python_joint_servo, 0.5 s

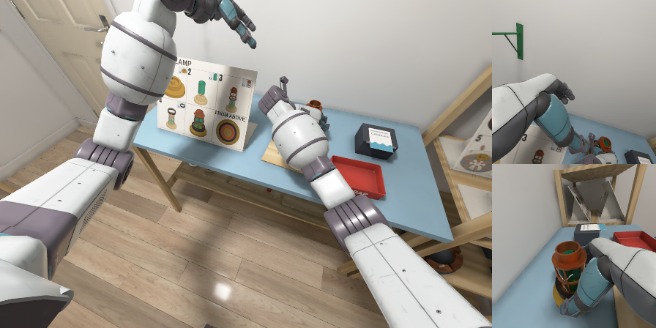R joints 77 0 -45 68 -23 -110 137, 915 -59 45, 60 -15 -79, -17 -98 6, 96, tips 22 0 153, 34 116 155, 9 116 155. L joints 77 33 -15 104 52 -80 65, 850 195 372, 23 -73 -64, -95 -31 0, 99, tips 21 2 153, 30 -118 155, 6 -118 154. Torso joints 423. Base. Camera 214 21 569, 60 18 -78, 28 -96 0
right.servo_j([1.340, 0.004, -0.783, 1.187, -0.398, -1.914, 2.387])
right.gripper.move(0.096)
right.move_thumb(0.022, 0.000, 0.153)
right.move_index(0.034, 0.116, 0.155)
right.move_middle(0.009, 0.116, 0.155)
left.servo_j([1.349, 0.577, -0.258, 1.811, 0.903, -1.390, 1.141])
left.gripper.move(0.099)
left.move_thumb(0.021, 0.002, 0.153)
left.move_index(0.030, -0.118, 0.155)
left.move_middle(0.006, -0.118, 0.154)
torso.move(0.423)
base.move(0.000, 0.000, 0.000)

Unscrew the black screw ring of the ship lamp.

right.servo_j([1.336, 0.012, -0.785, 1.200, -0.394, -1.905, 2.376])
right.gripper.move(0.069)
right.move_thumb(0.022, 0.010, 0.154)
right.move_index(0.034, 0.112, 0.155)
right.move_middle(0.009, 0.110, 0.155)
left.move_thumb(0.022, 0.002, 0.153)
left.move_middle(0.006, -0.117, 0.154)
